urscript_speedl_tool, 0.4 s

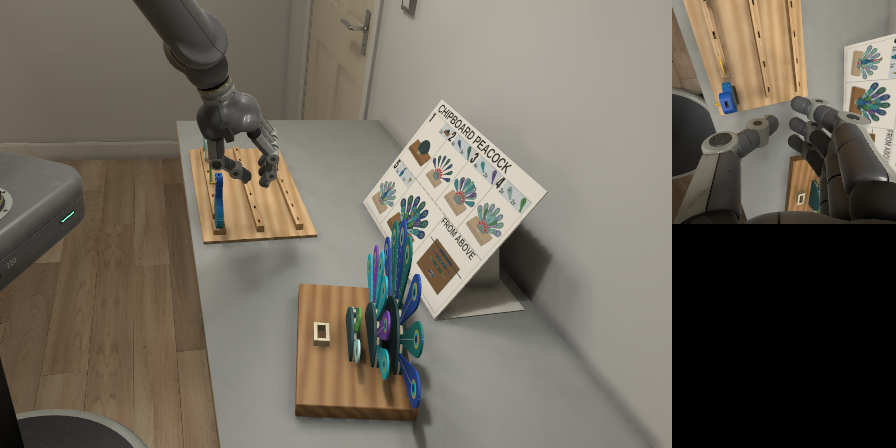R -102 527 1011, 34 91 24, 93 -36 7, 13, tips 0 -19 175, 30 17 178, 0 17 178, -30 18 178. Base. Camera 694, 6 53 85, 99 -11 0

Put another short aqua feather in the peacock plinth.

speedl(in_tool([0.222, -0.092, 0.033, 0.18, -0.15, -0.16]), a=5)
rq_move(233)
set_thumb([0.000, 0.000, 0.000])
set_index([0.000, 0.000, 0.000])
set_middle([0.000, 0.000, 0.000])
set_ring([0.000, 0.000, 0.000])
set_base([0.000, 0.000, 0.000])
